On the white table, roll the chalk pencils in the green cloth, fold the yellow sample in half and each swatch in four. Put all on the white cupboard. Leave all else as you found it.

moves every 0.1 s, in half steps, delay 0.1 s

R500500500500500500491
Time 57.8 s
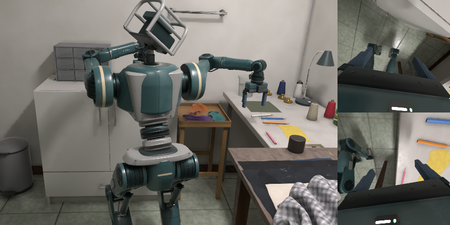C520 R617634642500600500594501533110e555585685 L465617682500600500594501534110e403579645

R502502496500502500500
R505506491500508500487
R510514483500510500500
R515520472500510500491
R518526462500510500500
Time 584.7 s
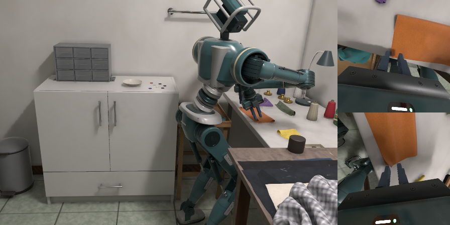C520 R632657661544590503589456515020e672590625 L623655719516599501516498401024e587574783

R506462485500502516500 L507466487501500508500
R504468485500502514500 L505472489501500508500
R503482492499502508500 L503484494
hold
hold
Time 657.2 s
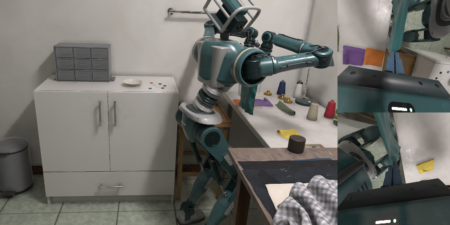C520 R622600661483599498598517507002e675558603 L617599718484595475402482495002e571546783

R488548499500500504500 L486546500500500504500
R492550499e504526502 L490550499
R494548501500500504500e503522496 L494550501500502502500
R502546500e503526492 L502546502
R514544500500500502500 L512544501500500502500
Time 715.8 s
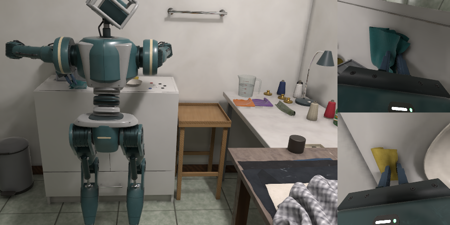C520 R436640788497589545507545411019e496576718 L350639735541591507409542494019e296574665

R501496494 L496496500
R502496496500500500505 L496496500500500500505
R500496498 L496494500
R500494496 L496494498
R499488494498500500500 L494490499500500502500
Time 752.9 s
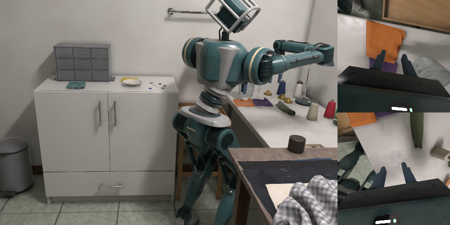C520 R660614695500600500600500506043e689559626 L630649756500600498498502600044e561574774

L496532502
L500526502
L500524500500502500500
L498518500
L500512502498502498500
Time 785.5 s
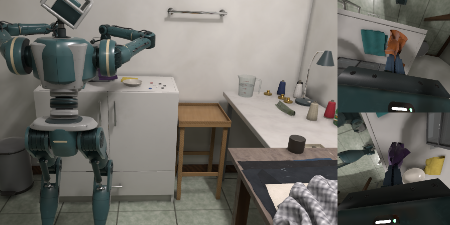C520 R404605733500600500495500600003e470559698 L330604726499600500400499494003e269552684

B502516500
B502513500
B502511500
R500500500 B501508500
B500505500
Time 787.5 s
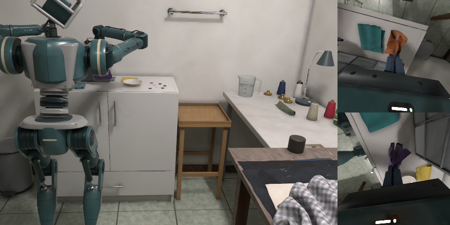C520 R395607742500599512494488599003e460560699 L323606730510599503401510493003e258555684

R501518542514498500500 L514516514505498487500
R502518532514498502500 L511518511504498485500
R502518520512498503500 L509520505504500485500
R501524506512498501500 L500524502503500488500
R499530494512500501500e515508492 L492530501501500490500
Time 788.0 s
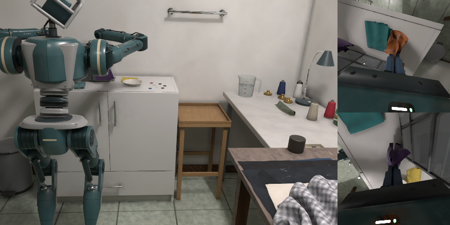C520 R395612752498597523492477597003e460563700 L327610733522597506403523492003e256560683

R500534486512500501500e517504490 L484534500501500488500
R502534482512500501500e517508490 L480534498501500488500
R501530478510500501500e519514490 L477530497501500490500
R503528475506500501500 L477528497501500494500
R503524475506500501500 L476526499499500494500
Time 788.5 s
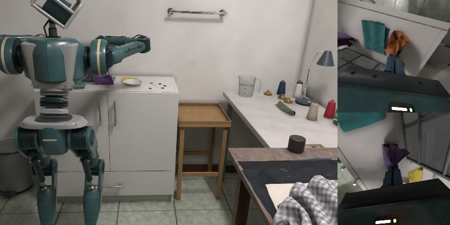C520 R396621748498594534492466594003e464565697 L322619733533594507406533492003e250567678

R501524476506500499500 L474524499499500494500
R501526474504500500500 L472524499501500494500
R503528473504500500500 L474526499502500496500
R503526475506500499500 L475528497500500496500
R501528478 L476528499500500496500
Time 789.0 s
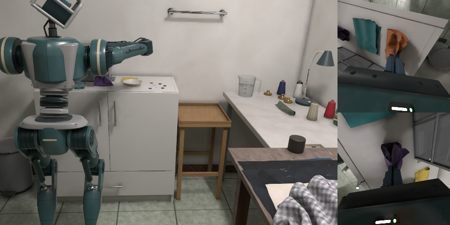C520 R396628741498592539492461592003e468569695 L315626732537592507408538493003e245572673

R502528480502500502500 L478528499500500496500
R502528482504500502500 L482528498
R502524486 L486524498502500498500
R501518490502500500500 L490518499502500498500
R499512494 L494510499
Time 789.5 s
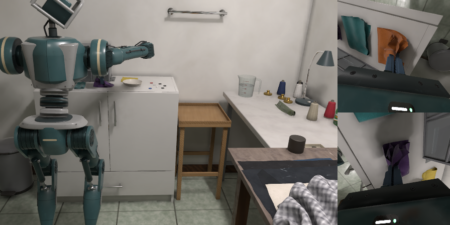C520 R397635735497591542492458590003e470573694 L310634732540591507409541493003e242575669

R500504498
hold
hold
hold
hold
R500500502 L502498502
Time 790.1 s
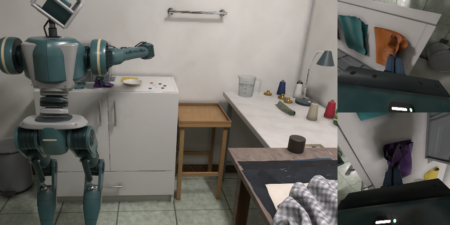C520 R396637734497591542492458590003e470574694 L309635732541591507409541493003e242576669

hold
hold
hold
R500504500506500499500 L498504500499500494500
R502508498514500500500 L498508500501500488500
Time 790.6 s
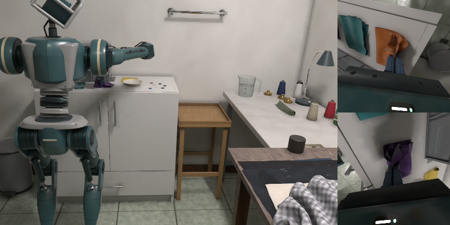C520 R397637735497590543492457590003e470574694 L309635732541591507409542493003e242576669

R502508498516500500500 L498512500500500486500
R500508498514500502500 L498512500500500486500
R500510498514500502500 L498510500502500486500
R500508498514500500500 L500508500500500486500
R500504498510500499500 L500504500
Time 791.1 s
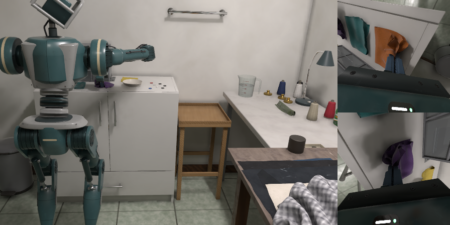C520 R397639734497583555493445583003e471577693 L309638732553585508416553494003e240579666

R500502500504500500500
L500500500
hold
R500500500500500500511 L500500500502500500511
R500498498 L498498500502500498500
R500496498500500500510 L498496500500500496513
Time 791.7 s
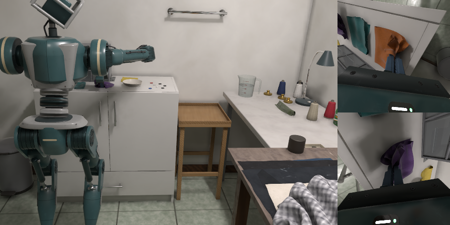C520 R397639734497582558492442581009e471578693 L309638732555583508417555494006e240580665

R502494496 L496496500500500496500
R501494494502500500505 L494496499500500498505
R501496492 L492496499500500498500
R499496490502500500500 L492496499
R501498488e502494500 L488498499
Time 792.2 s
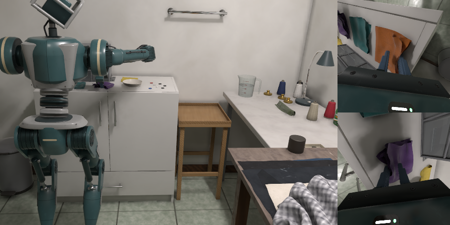C520 R397638732497581558492442581024e471577693 L307637732557582508418557494024e239580664

R500498486e500494500 L486498500
R500498484e506500497 L482498498
R502500482e502502498 L480500498
R502502480e506502497 L480502498
R502500480e504502498 L480500498
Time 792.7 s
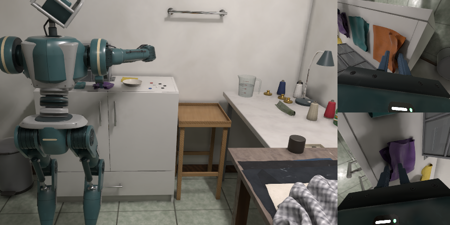C520 R397638728497581559493441580024e472577692 L303636732557582508419558494024e238580662

R502498480e506502497 L480498498
R502500482e504502498 L482498500
R500500486e504498500 L486498500
R501498490 L490500499
R501494492496500500500 L492494501500500502500
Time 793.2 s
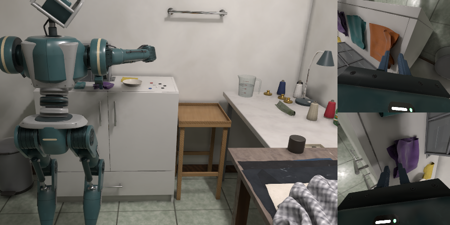C520 R397637723497581559493441580024e472577692 L298636732557582508419558494024e237580660

R499486494492500501503 L494484501501500506503
R500478496490500499500 L496478498499500510500
R500470496492500499500 L496472500499500510500
R502468496492500499500 L498468500499500508500
R502470496490500499503 L498468500499500508503
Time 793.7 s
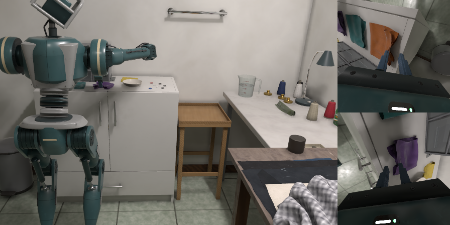C520 R397633722497584554493446584027e473574691 L296632731552585508415553494027e236578660

R500476498490500499500 L498476500499500510500
R500484498492500499500 L498484500499500510500
R500492498 L498492500
R500498500498500500500
hold
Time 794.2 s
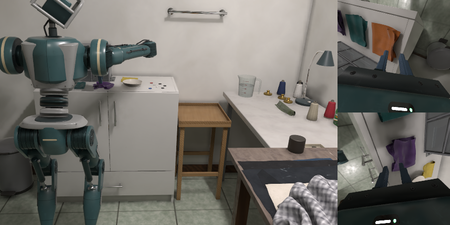C520 R397627721497588547492453588030e473570691 L296626732546589507411546493030e237575661

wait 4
L500502498
hold
hold
hold
R500500500499514506503 L500500500494488499503
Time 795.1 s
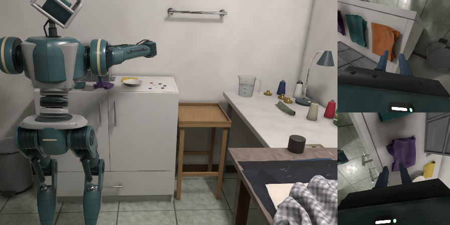C520 R397627721497588547492453588030e473570691 L296626731546589507412546493030e237575661

R500500500497526512505 L500500500488474499505e500490502
R500500500498530514500 L500498500484470498500
R500500502498530516503 L500498500484472498500
R498500504496530517500 L498500500484472498500
R498500504496530515500 L498500500484470498505
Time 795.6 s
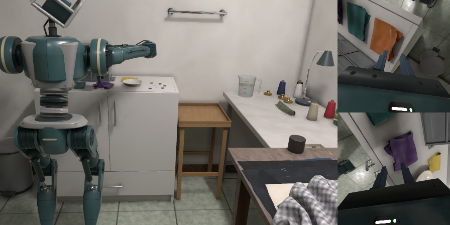C520 R397627721498589546516455588038e473572691 L296626731545589507416545470035e237574661

R498500502498530514500 L498498500484470498500
R500500502498530514505 L500498500484472500500
R500500504498530514500e500500500 L500500500484472500500e502500504
R500500504496532515500 L500500500486472498505
R498500504496530515500 L498500500486470498500
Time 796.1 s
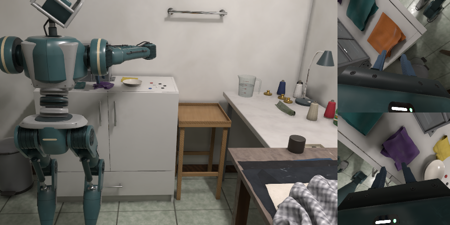C520 R397627722498590544547462580043e473573691 L295626731544589506429539442040e237573662

R498500504498530514504 L498500500484470498500
R500502502498528514500 L500500500484472498500
R500502502497528512500 L500502500486474498504
R500502502497528512500 L500504500486474500500e502492502
R500504502497526512505 L500504500486474500500
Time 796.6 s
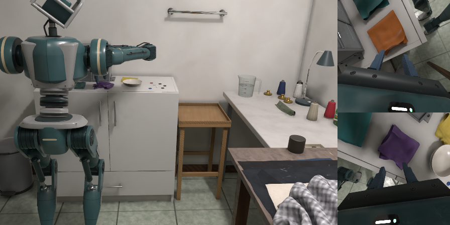C520 R397627723498591542572472564047e472575692 L295626731545589505449530420049e237573662

R500506504497526512500 L502504500486474498500
R498508504497526510500 L500508500486474498505
R498508502497526510500 L500510500486476498500
R500508502497526512504 L500508500486476500500
R500508504499526512500 L500508500484474500500
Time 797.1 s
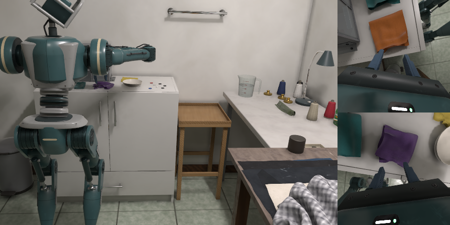C520 R397629724499592540588483544052e472577692 L295628731545589504471519406054e238572663

R500508504497526510500 L500506500486474498504
R500506502497526510500e496498502 L500506500486474498500
R500504500497526512504 L500506500486474500500e502498504
R500502500497526512500 L500504500486474500500
R500504500497526510500 L500502500486476498500
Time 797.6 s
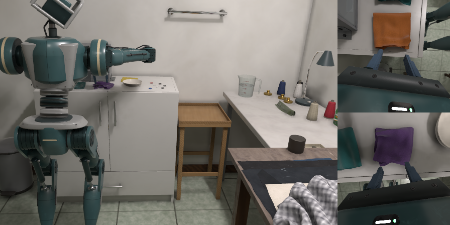C520 R397631724498592538598494520060e472578692 L295630731545589502495505400058e238572663

R498502500499516506500 L500502500492484499500
L500500500498494500503
R500500500 L500498500500500500500
hold
hold
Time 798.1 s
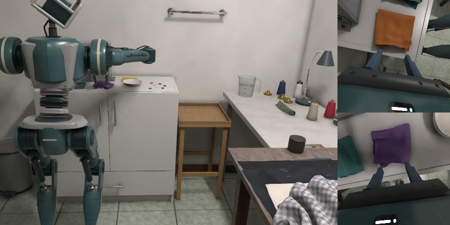C520 R397631724498593537600499508060e472579692 L295630731545589502508498400061e238572664

hold
R500500502492500499500 L504502500499500510500
R501500506482500498500 L508502499499498522500
R500500514480500498500 L514500498499498526497
R496500519480500498497 L522500499497498527500
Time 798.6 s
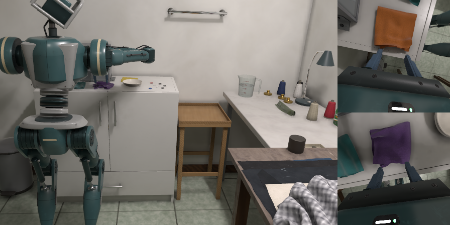C520 R397631725499596529600499508060e471579693 L296630731536593501508498400061e240571666

R496498521480500498500 L524500499497498527500
R498500520480500500500 L524500499497498527500
R498500516480500500500 L520498500497498527500e528474533
R499500510480500498500 L514500498499498524500e530476533
R499506506486500498500 L508506499498500516500
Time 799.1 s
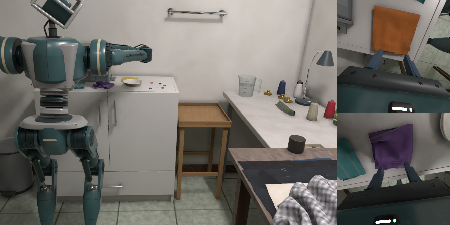C520 R396631730499599510600500508057e467579696 L302630731511599500511499401058e247565675

R498512502492500499500 L504512500499500508500
R500520500494500499500 L502520500499500506500
R502526500496500500500 L502526500499500506500
R500528500496500500500 L502528500501500506500
R500526500494500499500 L502526500501500506500
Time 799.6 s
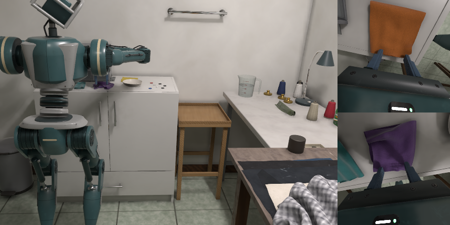C520 R397636731500600502600500508057e464580698 L303635731502600499512499401058e251564679

R500522500 L500522500
R500518500 L498518500
R500514500 L500514500
R500512500 L500510500
hold
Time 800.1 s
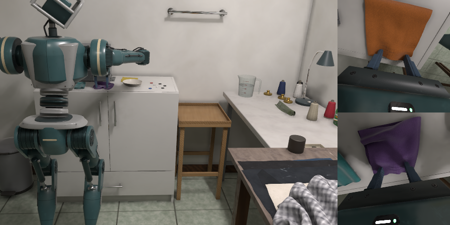C520 R397641731501600500600499508057e463583698 L303640731500600499512499401058e252566681

hold
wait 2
R500502500 L500502500
L500504500
L500504500
R500504500500500500504 L500504500500500500504
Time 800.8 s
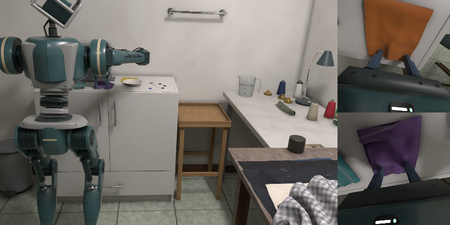C520 R396642731500600500600500508057e463583698 L303640731500600499512499401058e252567681

L500504500
hold
hold
R500502500500500500505 L500502500500500500504
hold
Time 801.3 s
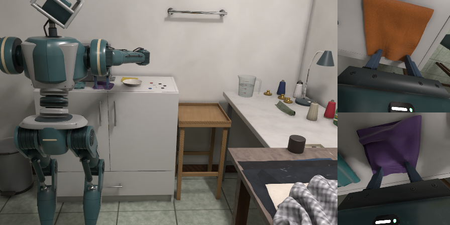C520 R396642731500600500600500508064e463583698 L303641731500600499512499401065e252567681

R502504500500500500504 L498502500498500500504
hold
R502502500500500500504 L500502502500500500505
hold
R502504500500500500505 L498502500500500500504
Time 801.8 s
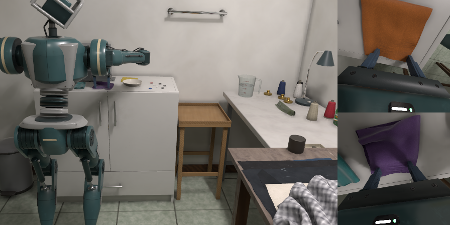C520 R397642731500600500600500508073e464583698 L303641731500600499511499401074e252567681

L498502500
hold
hold
R502498500 L500498500
R502492500 L500492500498500498500
R500484500502500500500 L500484500500500496500
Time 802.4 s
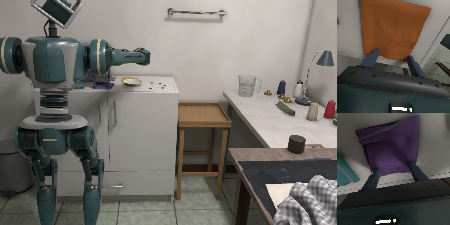C520 R397641731500600500600500508077e464583698 L303640731500600499511499401078e252567681

R500480500504500500500 L498478500
R500478498508500501500 L496476500501500492500
R501478494514500500500 L494476501500502486500
R501478490518500500500 L488476499500502484500
R500476486518500502500 L484476500502500482500
